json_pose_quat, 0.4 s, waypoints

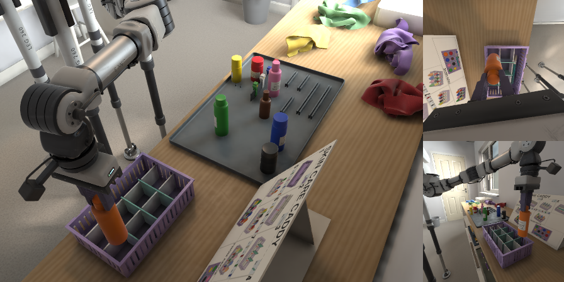R 647 -534 1018, 0 1 -100, -98 -20 0, 25. Base. Camera 1037 -719 1554, -40 56 -73, 84 54 -5
{"arm": {"position": [0.647, -0.534, 1.018], "rotation": [0.003, -0.776, 0.631, 0.001], "gripper": 0.025}, "base": [0.000, 0.000, 0.000]}

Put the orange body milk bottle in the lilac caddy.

{"arm": {"position": [0.648, -0.537, 0.973], "rotation": [0.004, -0.775, 0.631, -0.002], "gripper": 0.000}}
